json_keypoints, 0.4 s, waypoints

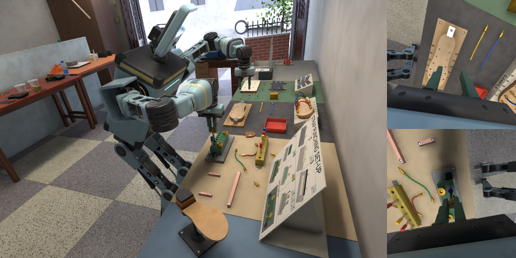R 412 -128 917, 1 0 -100, -100 0 -1, 12. L 474 348 953, 0 1 -100, 99 13 0, 43. Base. Camera 732 -1025 1443, -37 80 -47, 93 36 -12
{"right": {"points": [411.2, -128.2, 1037.4, 428.5, -127.9, 917.6, 396.1, -127.8, 917.3]}, "left": {"points": [473.8, 347.5, 1073.0, 505.5, 352.3, 953.1, 443.2, 344.3, 952.8]}, "base": [0.0, 0.0, 0.000]}

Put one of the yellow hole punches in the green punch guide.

{"right": {"points": [412.2, -126.4, 1013.6, 427.1, -127.4, 893.6, 397.7, -127.3, 893.5]}, "left": {"points": [473.7, 347.5, 1072.8, 505.5, 352.2, 953.0, 443.2, 344.3, 952.6]}}
